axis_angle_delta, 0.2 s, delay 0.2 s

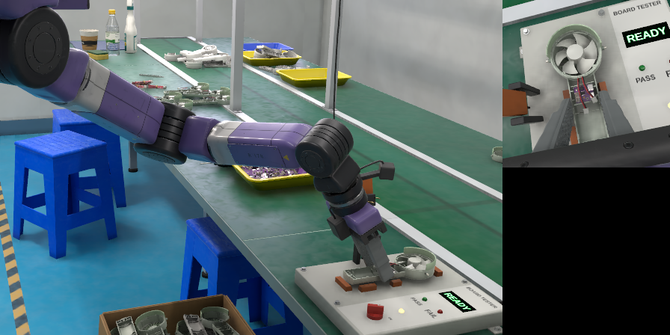R 896 -105 56, 48 0 -88, 0 -100 0, 37. Camera 237 -1113 623, 36 88 -31, 93 -36 4

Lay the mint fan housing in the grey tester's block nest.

position: 0.0 0.0 -0.7; gripper: 3.3
